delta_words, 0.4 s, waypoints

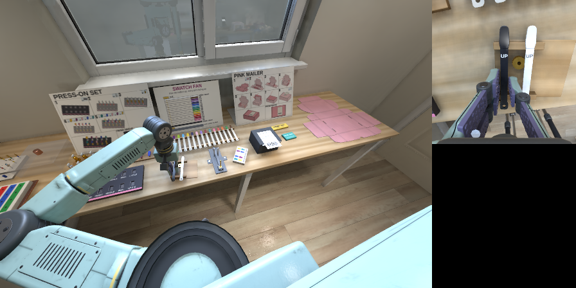R -193 561 356, 0 100 0, 100 1 9, 14. Base. Camera 592, 0 74 67, 100 0 0

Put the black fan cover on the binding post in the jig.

R right 0 ccw 1 tipright 1 close 7
